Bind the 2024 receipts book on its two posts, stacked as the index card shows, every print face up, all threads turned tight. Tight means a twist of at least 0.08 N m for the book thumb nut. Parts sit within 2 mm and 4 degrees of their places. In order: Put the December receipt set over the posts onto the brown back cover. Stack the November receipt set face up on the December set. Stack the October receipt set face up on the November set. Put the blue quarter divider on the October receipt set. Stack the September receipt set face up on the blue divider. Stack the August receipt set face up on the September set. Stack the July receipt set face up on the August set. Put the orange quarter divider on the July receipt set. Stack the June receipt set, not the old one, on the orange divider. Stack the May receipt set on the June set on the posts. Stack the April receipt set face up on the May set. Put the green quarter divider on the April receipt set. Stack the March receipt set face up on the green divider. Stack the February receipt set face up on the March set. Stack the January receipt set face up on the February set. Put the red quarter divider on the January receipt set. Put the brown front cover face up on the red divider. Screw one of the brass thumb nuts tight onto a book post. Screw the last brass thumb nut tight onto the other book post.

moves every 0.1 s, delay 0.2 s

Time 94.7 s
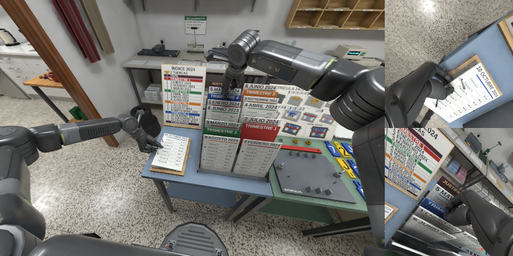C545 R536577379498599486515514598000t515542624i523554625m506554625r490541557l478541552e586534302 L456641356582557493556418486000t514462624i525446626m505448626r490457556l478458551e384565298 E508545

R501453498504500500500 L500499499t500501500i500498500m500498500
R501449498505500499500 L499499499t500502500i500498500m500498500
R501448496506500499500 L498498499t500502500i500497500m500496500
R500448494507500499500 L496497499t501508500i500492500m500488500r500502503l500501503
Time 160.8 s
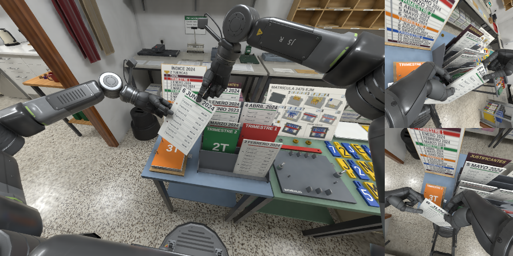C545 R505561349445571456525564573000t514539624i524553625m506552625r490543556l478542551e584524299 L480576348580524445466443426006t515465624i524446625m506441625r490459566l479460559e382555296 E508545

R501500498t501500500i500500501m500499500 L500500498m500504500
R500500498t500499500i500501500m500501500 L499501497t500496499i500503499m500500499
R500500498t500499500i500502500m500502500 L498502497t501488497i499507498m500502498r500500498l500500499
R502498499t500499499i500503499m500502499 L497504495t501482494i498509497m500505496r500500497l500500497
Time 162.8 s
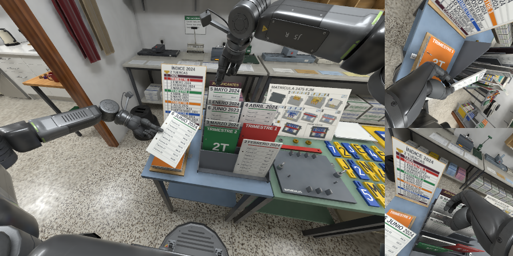C545 R525556373481598496526509596014t515532624i524561625m506562625r490540566l479540559e585516295 L464605350593504464489409461000t515462625i524448625m506447624r490459556l478459551e379561291 E508545

R517499518516496489500 L490521503484491503500
R517503518515496490500 L490523504484492502500e506505506
R516510517514497491500 L490524503485492502500e507506508
R512517513511497493500 L492526503488494502500
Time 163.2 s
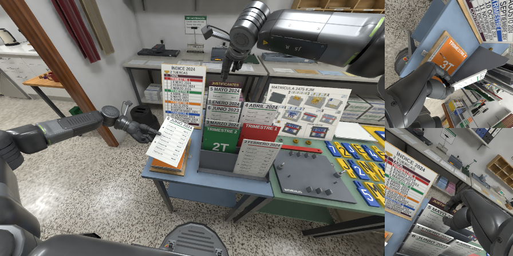C545 R533556382496598517521484597014t515532624i524561625m506562625r490540566l479540559e587516294 L460614353597500475495402483000t515462625i524448625m507447625r490457556l478458550e380563292 E508545

R507523506507498496500 L496526501493496501500
R503519501 L499519500497498500500e505513503
Le502510500
R501501498 L500501498
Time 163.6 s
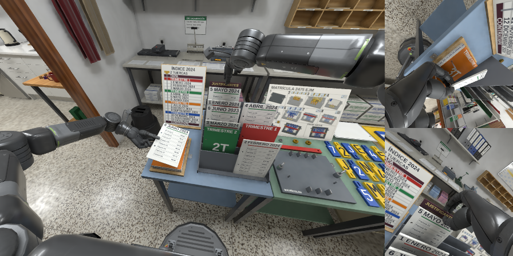C545 R537562388504595531515469594014t515532624i524561625m506562625r490540566l479540559e589519294 L456624355599498483498400499000t515462625i524449625m507446625r490457556l478458550e383567295 E508545

hold
hold
R502504501497500500500 L501501499497498499500
R502509504494500500500 L501503498494496498500t503482493e500509497
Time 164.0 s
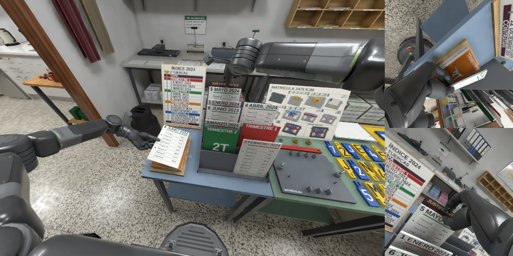C545 R538565389504595532514467593014t515532624i524561625m506562625r490540566l479540559e590520295 L456628355599498485498400500000t515462625i524449625m507446625r490457556l478458550e383569295 E508545

R501512504494500501500 L500505497493494497500
R500510501496500501500 L499505497493494497500
R501508498 L499505497e501510498
R501507497499500500500 L501505498498498499500e502510498
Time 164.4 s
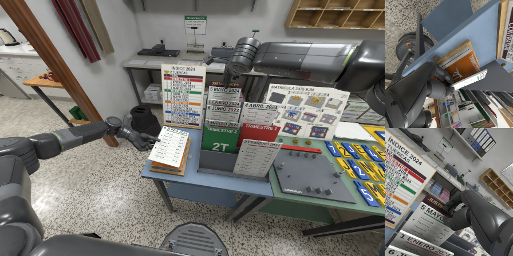C545 R538569390504596526515473595014t515532624i524561625m506561625r490540566l479540559e588522296 L456629355599495490496400507000t515462624i524449625m507446625r490457556l478458550e383571293 E508545

R502508496 L501506498
R501507497 L501505499
L501504499
hold
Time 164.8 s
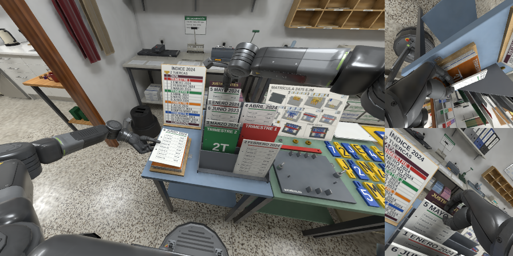C545 R538573390504597524515475596014t515532624i524561625m506561625r490540566l479540559e588523297 L456632355600493494493401511000t515462624i524449625m507446625r490457556l478458550e383575292 E508545

R500499498
hold
hold
R502498498493500501500t500504501i500495500m500496501 L501501499501500504500
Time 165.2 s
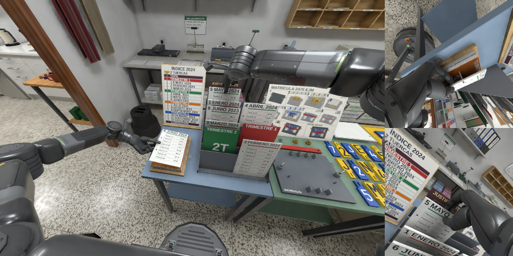C545 R538574389504597524515475596014t515532624i524561625m506562625r490540566l479540559e588524297 L456633355600493494493401511000t515462625i524449625m506447625r490457556l478458550e383575293 E508545

R502498498485501502500 L501503499501500509500
R501498498481501503500t500504500i500494500m500495500 L501505499502500514500t503481493m499504498
R500499497481500503500t500506500i500494500m500494500 L501505498502500517500
R500498496485499503500t500506500i500494500m500494500 L501504498503500519500
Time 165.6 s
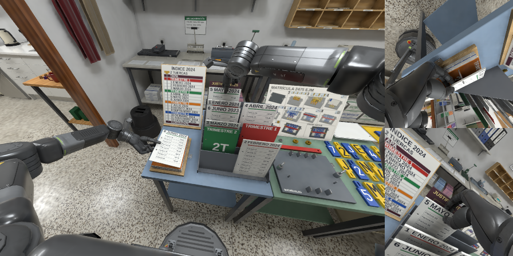C545 R538574389503599515516485598009t515535625i524558626m506559626r490540566l479540559e586524298 L456634355600498494499400510000t515463625i524449625m506448624r490457556l478458550e383574293 E508545

R500499495489499502500t500503500i500498500m500495500 L501503497503500520500i498508497m500502499
R501499495492500501500t501508496i498495497m499497497r500500499 L502502497503500520500
R501498496493500501500t502516493i497491495m499494495r500500497l500500498 L502502497503500520500
Rt503523490i497489494m499492494 L502502498503500519500
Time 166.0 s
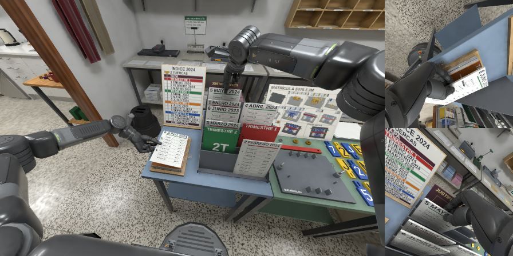C545 R537574387499600493515507599001t515538626i525554627m507554627r490540566l479540559e581526301 L456635355597523494524403506000t515463625i524449625m506449625r490457556l478458550e382568294 E508545

R501498499498500500500t503521491r500500497l501500497 L502502498502500518500
Rr500500497 L502502498502500516500
Rl501501498 L502502498501500512500e506490508
Rr500500497l500500498 L501502498501500507500
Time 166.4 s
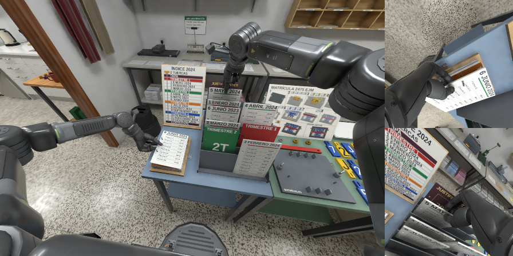C545 R537573386498599486515514598000t515539624i523553625m506553624r490540563l479540557e579526302 L456636355588547496548412502000t515462625i524449626m506448626r490457556l478458550e383562297 E508545

hold
Rr500501497l500500498 Li496511495m500504497
hold
Rr500501498l500501498
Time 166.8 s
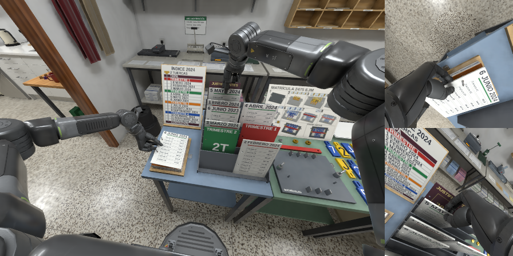C545 R537573386498599486515514598000t515540624i523553625m506554624r490540560l479540554e578526302 L456637355582556497557417501000t515462624i525448626m506447626r490457556l478458550e385560299 E508545

R501491499501500500500 Lt502491497i499505498m500502499
R501477499502500500500 L500502498t501500500i501500500m499500500
R500461498503500500500r500501499l500501499 L500501498t500501500i501499500m500499500
R500450498504500500500 L499501498t500501500i500498500m500498500
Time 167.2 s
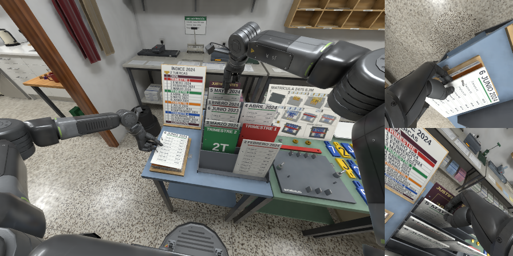C545 R537573386499599486515514598000t515540624i523553625m506554624r490541557l478541552e578526302 L456637355582556497557418501000t515462624i523447626m506447626r490457556l478458550e385560299 E508545

R500445497505500499500 L499500498t500501500i500498500m500496500
R500445495507500499500m499492496r500502499 L497500498t500502500i500497500m500495500
R500445492508500499500 L496498498t500508500i500490500m500489500r500502504l500502503
R500447490509500499500 L494497498t500514499i500485500m500482500l500501503
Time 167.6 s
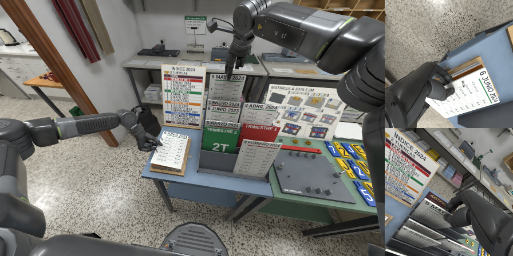C545 R537555386499600492515508598000t515540624i523553625m506554624r490542556l478542551e576519299 L455637355582557497557418501004t515465625i524445626m506446626r490457556l478458550e385560298 E508545

R500448489509500499500e497476485 L493495499t500511499m500479499r500502507l501502506
R500449488509500499500 L490495499t500505500i500489500m500482500l500501503
R501457487505502501500 L486490500501501500500m500493500r500500504
R504471484496504506500 L482481501501502499500i500499500m500503501r500500502l500500502
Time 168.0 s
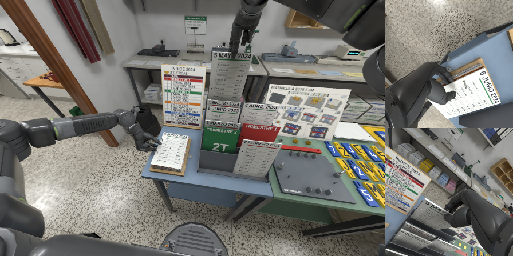C545 R537534383501600504515496599000t515540624i523553625m505554624r490543556l478542551e576509294 L453636354582557497557418501030t515477624i524433625m506430625r490459560l478459554e383559297 E508545

R501491481489505510500 L485473500504505497500m500507501r500500502
R494509478486506513500 L492465500507509495500r500500502
R484524476485506513500 L500461499510512493500l500500502
R477533475484506513500 L504459500511513492500
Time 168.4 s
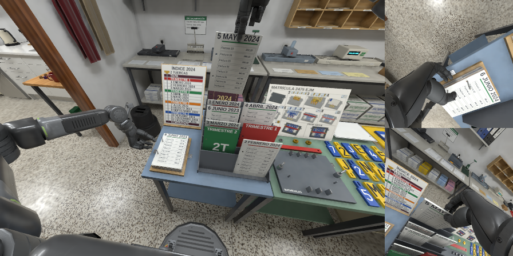C545 R537521377494600501520500598000t515540624i523553625m505554624r490543556l478542551e575504291 L446629355583556495555417497035t515477625i524429626m506426625r490460565l478460557e380558293 E508545

R473537474484506512500 L506462499511514492500e493492490
R472539474484506512500 L509465499511514491500l501501501
R471540474484506512500 L512468499512514491500
R472539474485506513500 L515471498511513492500
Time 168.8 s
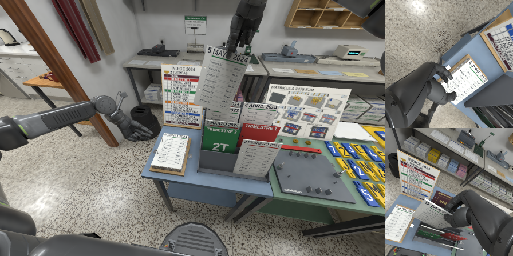C545 R527533367476595482526525593000t515540624i523553625m505554624r490543556l478542551e578508293 L447614355587548488544414476033t515477625i524429626m506429625r490459566l478460559e376555288 E508545

R472539474485506513500 L518472498511513492500
R474538475485506512500e508519507 L519473498511514491500
R477534478487505511500 L519474498512514491500
R481526482490504509500 L518473499512513491500
